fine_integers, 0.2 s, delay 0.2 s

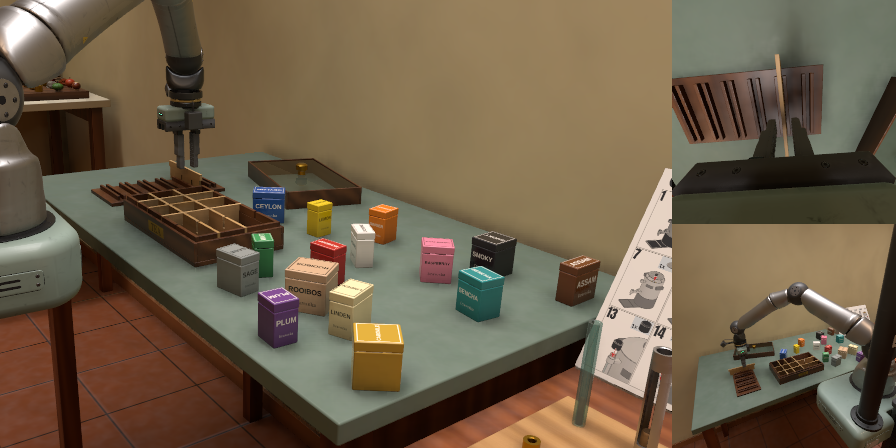R 510 443 62, 0 0 -100, 100 2 0, 20. Base. Camera -101 -936 411, 56 77 -31, 81 -58 4
51042,44292,6158,21923,22469,29,1991,0,0,0

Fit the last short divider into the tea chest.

51066,44234,4188,21920,22467,42,0,-1,-12,2
